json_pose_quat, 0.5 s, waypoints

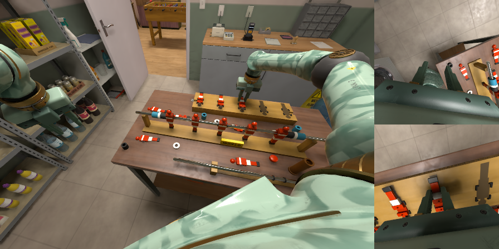R 524 -540 63, 1 -1 -100, -57 -82 1, 22. L 500 218 213, 19 6 -98, 32 -95 0, 42. Base. Head -23 50. Camera 126 -30 520, 59 -25 -77, -39 -92 0
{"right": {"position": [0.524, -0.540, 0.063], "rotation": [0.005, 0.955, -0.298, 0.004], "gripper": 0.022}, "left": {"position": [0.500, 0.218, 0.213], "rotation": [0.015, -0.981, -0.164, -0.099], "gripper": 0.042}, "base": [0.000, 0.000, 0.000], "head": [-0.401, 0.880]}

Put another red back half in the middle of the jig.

{"right": {"position": [0.523, -0.540, 0.062], "rotation": [0.003, 0.955, -0.298, 0.006], "gripper": 0.014}, "left": {"gripper": 0.043}}
